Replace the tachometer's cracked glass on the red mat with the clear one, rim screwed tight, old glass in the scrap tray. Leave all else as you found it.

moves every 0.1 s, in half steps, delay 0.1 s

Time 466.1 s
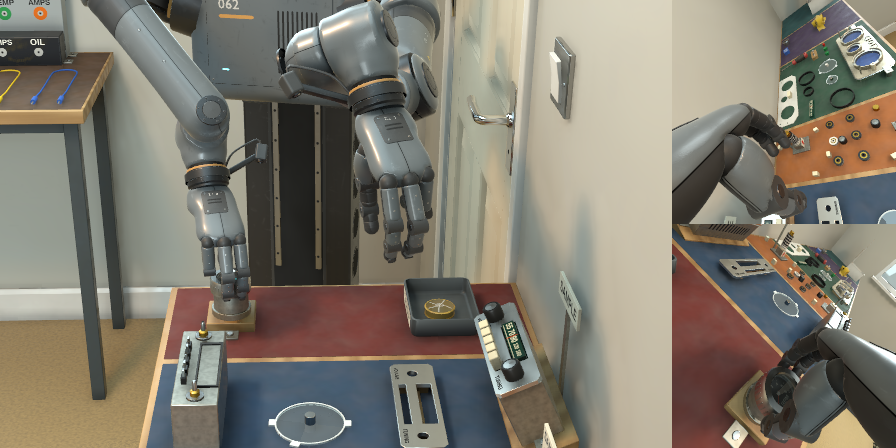C525 R462694607500600499523499403054t517512624i527582625m506582625r487541566e404580657 L515637527500600500460500592054t516488624i527418624m506418624r487460567e525630628

R502500501500536500500t503535491i498481497m500481495
R503500499500564500500t503536491i498479497m500479495r500500497
R501500498501592498500r500500497e549518480
R501500498503604499500t505536491
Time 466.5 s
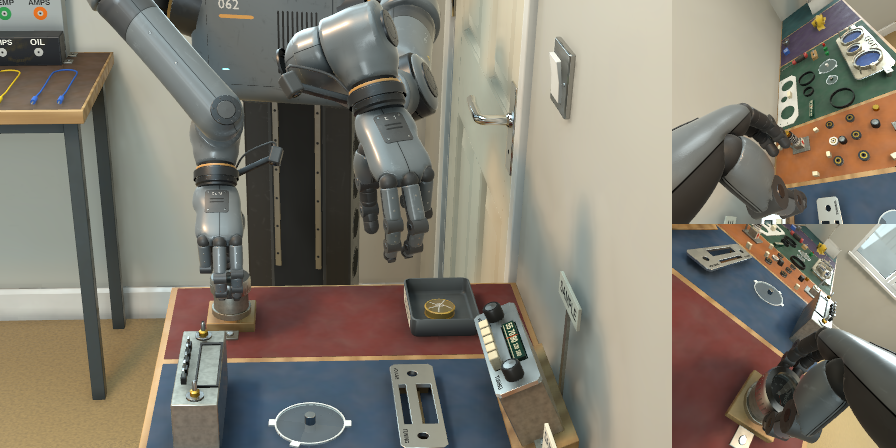C525 R462694607501600499486499401050t516513624i527580625m506580625r487541563e411583654 L515637527500600500460500592054t516488624i527418624m506418624r487460567e525630628

R502500501502604501500t505537490m500481495r500500497
R502500501502604501500
R502500501500604500500
R502502501501604498500r500501498
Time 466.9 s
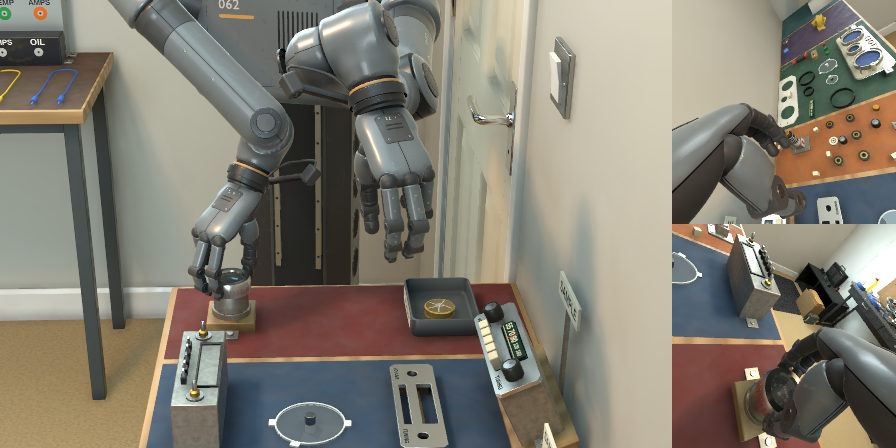C525 R462694607500600499420500440050t516513624i527580625m506580625r487541559e422592649 L515637527500600500460500592054t516488624i527418624m506418624r487460567e525630628

R500502500501606498500
R500502500503604499500
R500502500503602499500t505537490r500501499
R500502500501604498500
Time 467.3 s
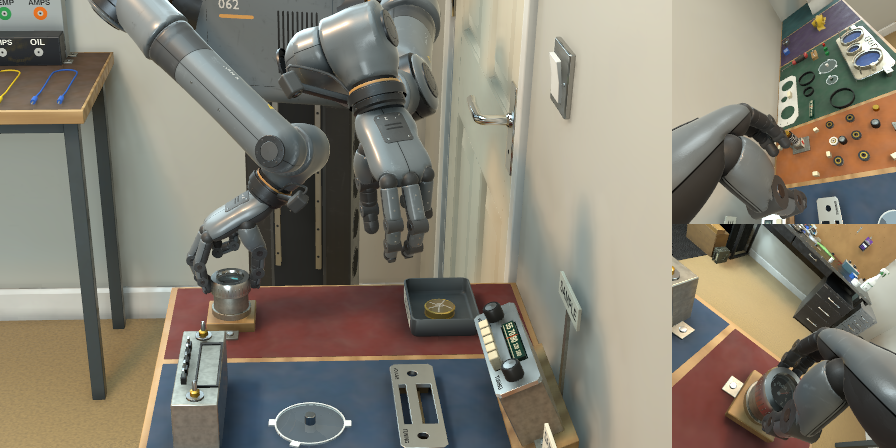C525 R463694607500600500401500515050t516513624i527580625m506580625r487542558e427605647 L515637527500600500460500592054t516488624i527418624m506418624r487460567e525630628

R500502500499604497500
R499502502499604497500
R499502502501604498500
R500502500501606498500e468532500
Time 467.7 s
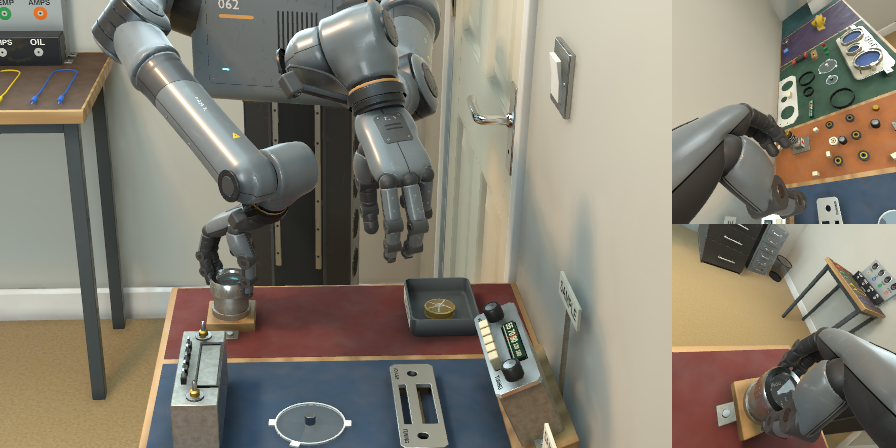C525 R463694607500600500441500581050t517513624i527580625m506580625r486542557e425616646 L515637527500600500460500592054t516488624i527418624m506418624r487460567e525630628

R499502502498604499500
R499502502498604499500
R497502501501604498500
R497500501501590498500
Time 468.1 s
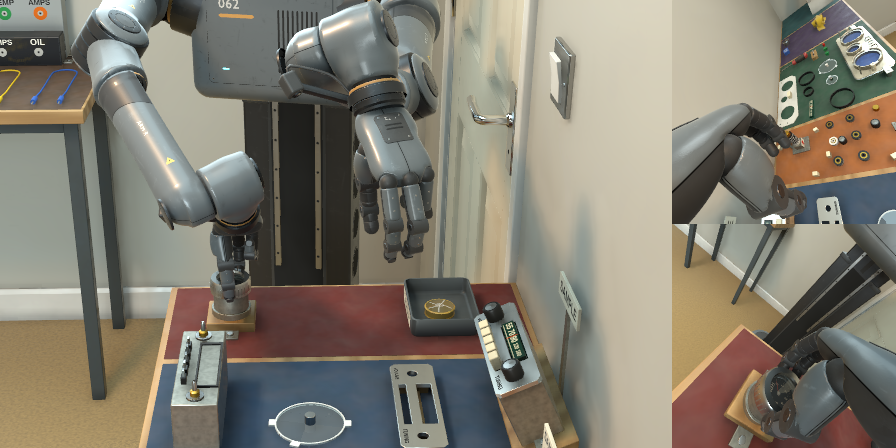C525 R463694608500600500516500599050t517513624i527580625m506579625r486542557e412620647 L515637527500600500460500592054t516488624i527418624m506418624r487460567e525630628

R499500502498574499500
R500500500498560499500
R500500500498548499500
R501500498498536499500t511538490r500501499
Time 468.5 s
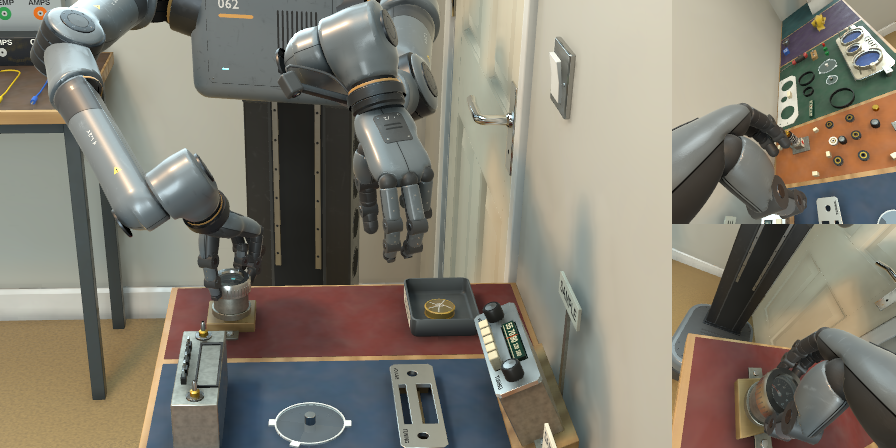C525 R462694608500600500563500578050t511513623i526579625m506580625r486542557e399619650 L514637527500600500460500592054t516488624i527418624m506418624r487460567e525630628

R502500497500528500500
R500500500500496500500
Rt515538490
hold
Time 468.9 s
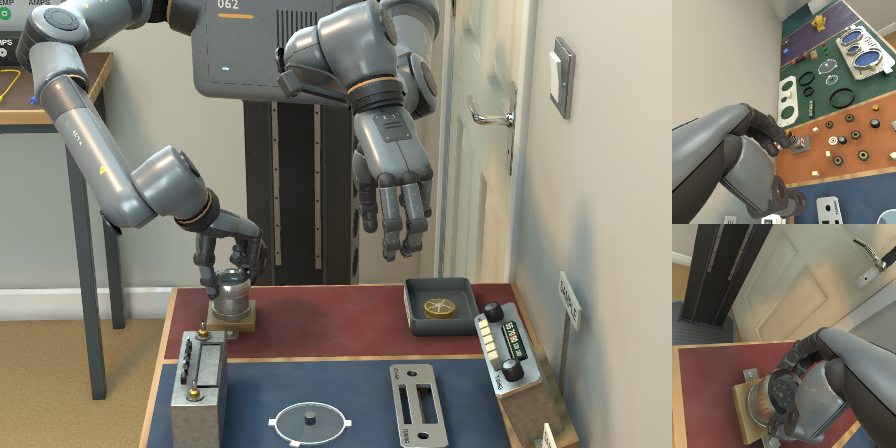C525 R463694608500600500567500574050t512513623i526579625m506580625r486543556e398619651 L515637527500600500460500592054t516488624i527418624m506418624r487460567e525630628

hold
hold
R500500500500502500500t510529494i499486497m500485496
R500500500500500500500t504510499i499495499m500495499
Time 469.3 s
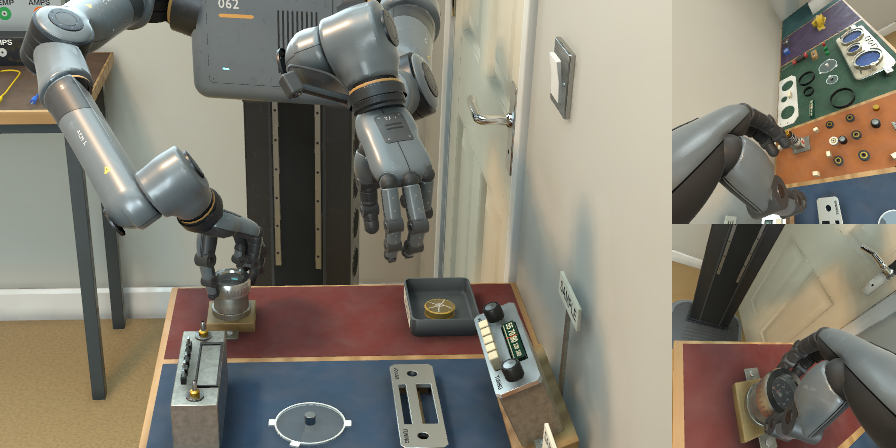C525 R463694608500600500567500574050t513513623i526579625m506580625r486543556e398619651 L515637527500600500460500592054t516488624i527418624m506418624r487460567e525630628

R500500500500500500500t500499500i500501500m500501500
R500500500500500500500t500499500
R500500500500498500500t500499500i500502500m500502500
Rt500499500i500502500m500502500
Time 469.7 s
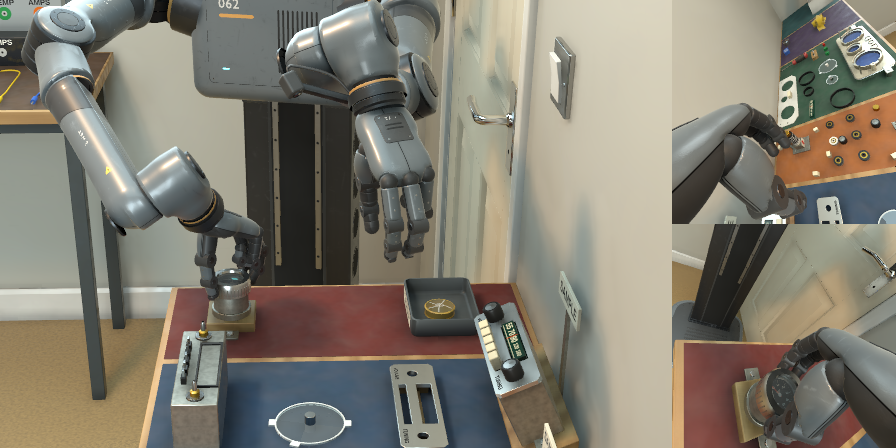C525 R463694608500600500565500576055t513510623i527581625m506582625r486543556e399619650 L515637527500600500460500592054t516488624i527418624m506418624r487460567e525630628

R500492500t501495500i501505500m500506500r500499502
R499482502t502490500i501510500m500510500r500498505
R491464506500498500500t503488500i501514500m500514500r500497506
R483450510500494500500t502492500i501509500m500509500r500498507
